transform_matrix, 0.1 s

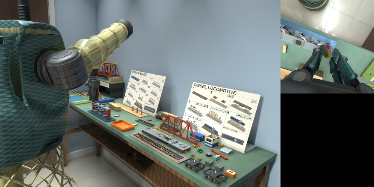R 694 270 105, 0 0 -100, 23 97 0, 27. Base. Camera -486 -906 529, 82 53 -22, 55 -84 3
matrix: -0.972 0.233 0.001 0.694 0.233 0.972 -0.005 0.270 -0.002 -0.004 -1.000 0.105; gripper: 0.027
base: 0.000 0.000 0.000

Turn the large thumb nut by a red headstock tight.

matrix: -0.972 -0.234 0.003 0.694 -0.234 0.972 -0.004 0.269 -0.002 -0.004 -1.000 0.105
